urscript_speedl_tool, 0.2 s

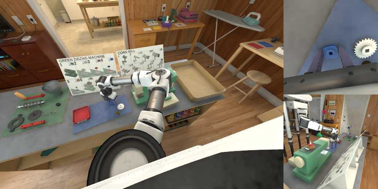R -242 650 415, -1 100 0, 93 1 -37, 41. Base. Camera 672, 0 80 60, 100 0 0

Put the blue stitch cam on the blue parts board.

speedl(in_tool([0.000, 0.000, 0.000, 0.01, 0.00, 0.00]), a=5)
rq_move(125)
set_base([0.000, 0.000, 0.00])
